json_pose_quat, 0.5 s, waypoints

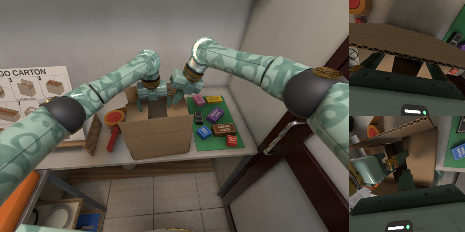R 552 42 260, -8 42 -90, 24 -87 -43, 0. L 568 132 202, 1 0 -100, 25 -97 1, 110. Base. Head 5 49. Camera 110 7 671, 66 6 -75, 9 -100 0
{"right": {"position": [0.552, 0.042, 0.260], "rotation": [0.220, -0.967, -0.128, 0.012], "gripper": 0.000}, "left": {"position": [0.568, 0.132, 0.202], "rotation": [0.003, 0.992, 0.126, 0.002], "gripper": 0.110}, "base": [0.000, 0.000, 0.000], "head": [0.087, 0.847]}

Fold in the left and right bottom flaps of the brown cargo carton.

{"right": {"position": [0.484, 0.054, 0.319], "rotation": [0.131, -0.961, -0.154, -0.190]}, "left": {"position": [0.567, 0.133, 0.200], "rotation": [0.002, 0.991, 0.131, 0.002]}}
